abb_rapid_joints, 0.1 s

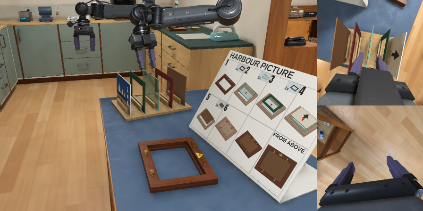R joints 4 -3 5 95 18 -95 122, 461 -269 992, 7 9 -99, 57 -82 -3, 94. L joints 2 34 -38 110 28 -105 95, 376 308 1018, 5 42 -91, 99 -11 0, 40. Torso joints 673. Base. Camera 900 1295 1319, -46 -79 -39, -86 50 0
T_ROB_R: MoveAbsJ [3.7,-3.4,5.4,95.0,18.1,-95.2,122.2], vmax, fine, tool0;
T_ROB_R: g_MoveTo 94.0;
T_ROB_L: MoveAbsJ [1.8,34.4,-38.0,109.8,28.2,-104.7,94.8], vmax, fine, tool0;
T_ROB_L: g_MoveTo 40.5;
Set_torso [673.4];
Set_base [0.0,0.0,0.0];

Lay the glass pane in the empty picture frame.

T_ROB_L: MoveAbsJ [0.5,33.0,-37.3,106.4,28.7,-100.8,93.8], vmax, fine, tool0;
